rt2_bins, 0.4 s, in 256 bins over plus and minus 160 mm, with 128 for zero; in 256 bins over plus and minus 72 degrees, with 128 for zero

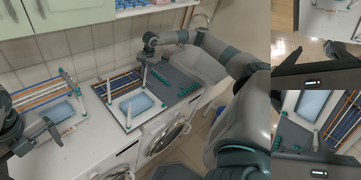R 579 -257 124, 0 0 -100, 100 8 0, 27. L 532 434 265, 0 0 -100, 0 -100 0, 128. Base. Camera 232 421 736, 37 -61 -70, -81 -58 7

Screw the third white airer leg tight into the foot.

0 128 128 127 128 128 213 201 128 128 128 128 128 128 0 128 128 128
